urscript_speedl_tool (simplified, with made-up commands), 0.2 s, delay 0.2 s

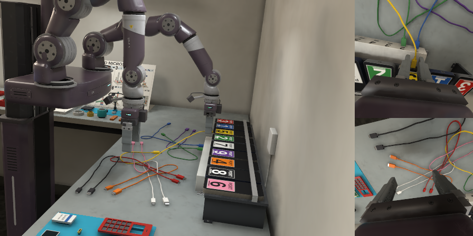R -122 387 1071, 0 100 0, 14 0 99, 94. L 166 424 1403, 2 100 0, 14 0 99, 22. Base. Camera 523, 2 26 96, 100 -8 0

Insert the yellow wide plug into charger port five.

right: speedl(in_tool([0.000, 0.000, 0.000, 0.00, 0.00, 0.00]), a=5)
right: rq_move(0)
left: speedl(in_tool([0.077, -0.016, -0.068, -0.01, 0.01, -0.13]), a=5)
left: rq_move(196)
set_base([0.000, 0.000, 0.00])
